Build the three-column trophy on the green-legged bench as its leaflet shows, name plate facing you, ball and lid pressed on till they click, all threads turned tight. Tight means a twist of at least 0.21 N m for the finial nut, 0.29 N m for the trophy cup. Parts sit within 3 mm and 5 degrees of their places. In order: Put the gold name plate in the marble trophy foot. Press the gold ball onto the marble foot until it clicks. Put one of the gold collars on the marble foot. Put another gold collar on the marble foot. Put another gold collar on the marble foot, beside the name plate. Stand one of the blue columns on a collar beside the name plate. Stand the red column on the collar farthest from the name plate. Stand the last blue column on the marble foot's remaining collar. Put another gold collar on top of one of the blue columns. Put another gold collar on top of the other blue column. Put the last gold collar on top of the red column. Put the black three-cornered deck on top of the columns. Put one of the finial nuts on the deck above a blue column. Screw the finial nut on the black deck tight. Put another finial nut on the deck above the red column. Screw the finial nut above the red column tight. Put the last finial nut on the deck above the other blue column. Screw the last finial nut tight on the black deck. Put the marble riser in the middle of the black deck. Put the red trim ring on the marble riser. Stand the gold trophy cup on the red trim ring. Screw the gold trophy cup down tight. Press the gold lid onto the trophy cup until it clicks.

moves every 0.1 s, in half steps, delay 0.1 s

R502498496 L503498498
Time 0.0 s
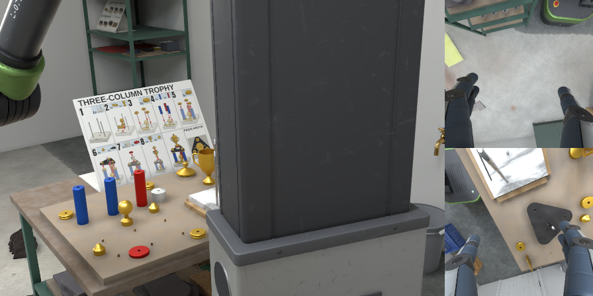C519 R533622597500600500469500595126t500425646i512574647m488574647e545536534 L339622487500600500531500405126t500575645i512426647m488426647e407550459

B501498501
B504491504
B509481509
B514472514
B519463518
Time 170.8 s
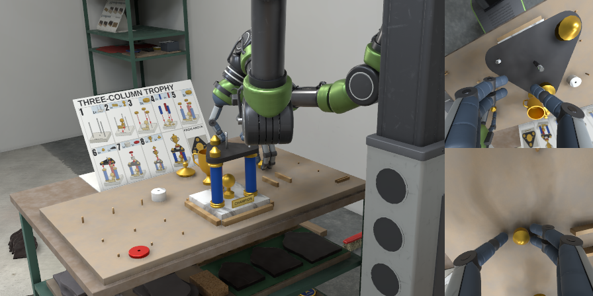C519 R524655653499600499542500409036t500473645i512526647m488526647e587577575 L500613592505600500400505492035t500526645i512473647m488474647e517580510

L426500514500500500500t500505501
L439500529501490504500t500511503
L458504528500480507500t500515504
L477510516499474508500t500513503
L489510508499472508500t500506501
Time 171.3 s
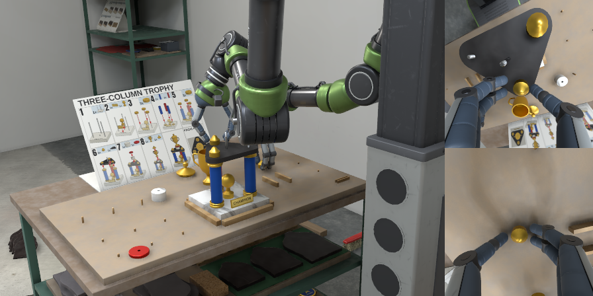C519 R523655653500600500542500409036t500473645i512526647m488526647e587577575 L489613592504600500401504486038t500529646i512473647m488474647e515579512

L497504500500478507500t500498499
Lt500495499
L501498494
hold
hold
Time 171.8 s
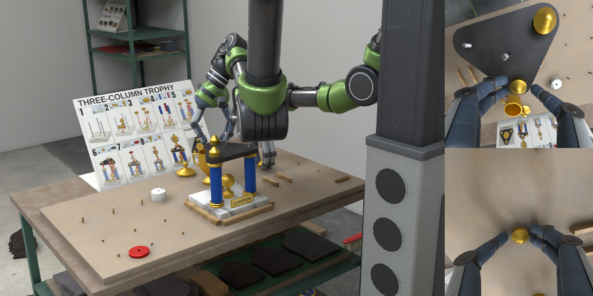C519 R523655653500600500542500409036t500473645i512526647m488526647e587577575 L488614593500600501403500475037t500528646i512473647m488474647e515579514

hold
hold
hold
hold
Lt500495500i500504500m500504500
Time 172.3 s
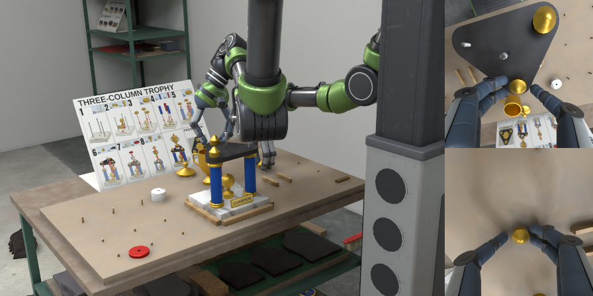C519 R523655653500600500542500409036t500473645i512526647m488526647e587577575 L488614593500600500403500475037t500527646i512473647m488474647e515579514

Lt500488500i500512500m500512500
Li500512500
Lt500495498i500503499m500504499
Lt500487494i500509496m500508496
Lt500478489i500516493m500515493
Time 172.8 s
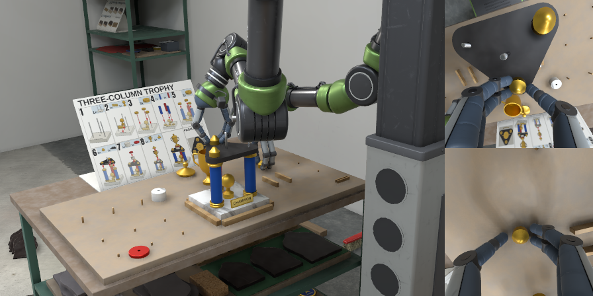C519 R523655653500600500542500409036t500473645i512526647m488526647e587577575 L488614593500600500403500475021t500519646i512481647m488482647e515579514

L500498497500504500500t500477489i500518493m500516493
L500496497500522500500t500480491i500516494m500514495
L502496496500544500500t500478490i500519493m500516494
L502496496498562501500t500476488i500522491m500518493
L501496494498570501500t500473486i500524490m500519492
